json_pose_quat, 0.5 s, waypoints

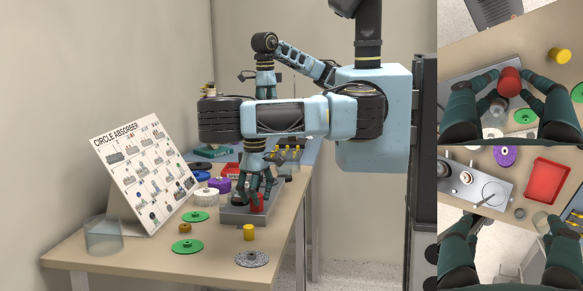R 363 -299 262, 1 0 -100, 34 -94 0, 112, tips 19 -66 131, 19 66 131, -19 66 131, -19 -66 131. L 336 19 75, 1 0 -100, 34 94 0, 32, tips 19 24 131, 19 -24 131, -19 -25 131, -19 24 131. Base. Camera 77 1169 506, 29 -93 -23, -96 -28 -5
{"right": {"position": [0.363, -0.299, 0.262], "rotation": [0.001, -0.985, -0.171, -0.003], "gripper": 0.112, "thumb": [0.019, -0.066, 0.131], "index": [0.019, 0.066, 0.131], "middle": [-0.019, 0.066, 0.131], "ring": [-0.019, -0.066, 0.131]}, "left": {"position": [0.336, 0.019, 0.075], "rotation": [0.004, 0.171, 0.985, -0.001], "gripper": 0.032, "thumb": [0.019, 0.024, 0.131], "index": [0.019, -0.024, 0.131], "middle": [-0.019, -0.025, 0.131], "ring": [-0.019, 0.024, 0.131]}, "base": [0.000, 0.000, 0.000]}

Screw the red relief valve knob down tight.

{"right": {"position": [0.363, -0.300, 0.262]}, "left": {"rotation": [0.003, 0.141, 0.990, -0.001], "gripper": 0.018, "thumb": [0.019, 0.017, 0.131], "index": [0.019, -0.015, 0.130], "middle": [-0.019, -0.016, 0.130], "ring": [-0.019, 0.017, 0.130]}, "base": [0.001, 0.000, 0.000]}
